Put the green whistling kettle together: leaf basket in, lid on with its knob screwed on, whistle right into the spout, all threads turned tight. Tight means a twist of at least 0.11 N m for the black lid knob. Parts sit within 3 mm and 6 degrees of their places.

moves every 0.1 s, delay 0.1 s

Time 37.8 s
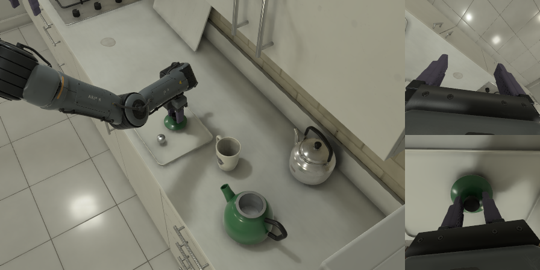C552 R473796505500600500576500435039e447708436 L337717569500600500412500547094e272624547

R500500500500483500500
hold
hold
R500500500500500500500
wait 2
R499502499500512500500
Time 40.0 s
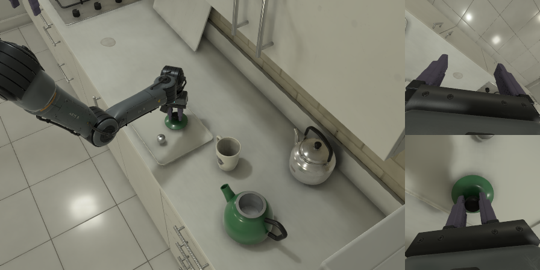C552 R473796506500600500403500525028e423723434 L337717570500600500412500547094e272624547

R499504499500559500500
R499504498500559500500
R499504498500559500500
R499504498500560500500
R498504498500559500500
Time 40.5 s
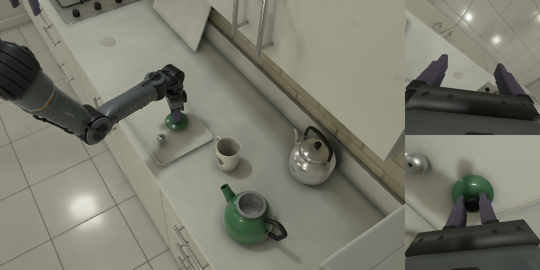C552 R473796506500600500469500595028e417724437 L337717570500600500412500547094e272624547

R498504498500559500500
R498504498500559501500
R498504498500559501500
R497504498500559500500
R497504498500559500500
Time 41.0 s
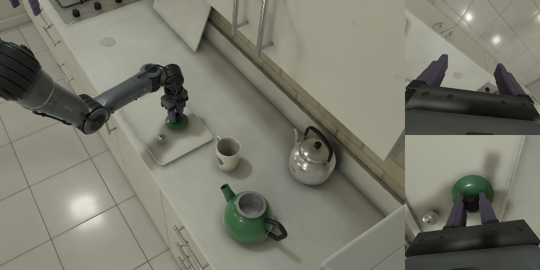C552 R474796506500600501579499561028e414721444 L338717570500600500412500547094e272624547

R497504498500559501500
R497504498500559501500
R497504498499559501500
R496504499499559501500e498486520
R496504499500559501500
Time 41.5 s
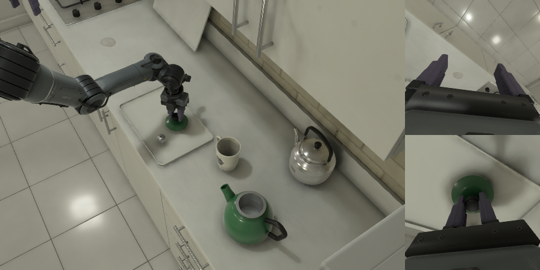C552 R474796506500600500590500456028e412714457 L338717570500600500412500547094e272624547

R496504499500559501500
R496504499500559501500
R496504499500555501500
R495504499500534501500
R495504500500512501500
